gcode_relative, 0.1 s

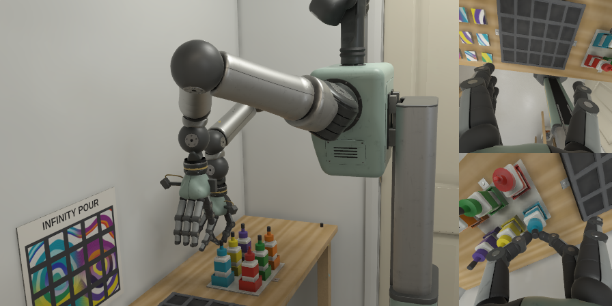R 469 -29 975, -1 0 -100, 49 87 0, 9, tips 0 -14 145, 23 89 140, 0 12 147, -23 90 139. L 392 275 1125, 0 0 -100, 0 -100 0, 126, tips 0 76 145, 23 -74 147, 0 -74 147, -23 -74 147. Base. Camera -159 1394 1575, 37 -91 -20, -93 -37 -4

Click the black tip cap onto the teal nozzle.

T1 G91 G1 X-0.4 Y-0.5 Z-1.8 A0.0 B0.0 C0.0 S0.0
T1 M100 (thumb) 0.0 -1.0 0.0
T1 M100 (middle) 0.0 2.0 1.0
T1 M100 (ring) 0.0 -0.9 1.1
